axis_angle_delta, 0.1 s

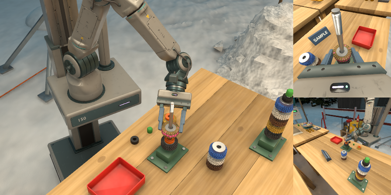R 527 133 142, 63 -52 -57, -63 -77 0, 57. Camera 1070 -262 869, -65 37 -67, 49 87 0

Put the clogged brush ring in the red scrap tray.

position: 0.0 0.0 5.2; rotation: 0.36 -0.93 -0.07 0.1; gripper: 5.2
